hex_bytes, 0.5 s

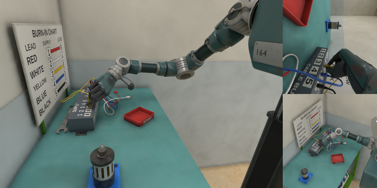R -200 291 591, -76 60 -23, 22 -10 -97, 0, tips 15 40 124, 16 56 125, 6 45 63, -10 43 56, -22 42 51. Base. Camera 1194, 2 39 92, 100 -4 0

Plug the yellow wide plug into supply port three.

8267F980B800800800FFF81C8417B78137BB7B9800800800800800800800800800800800800
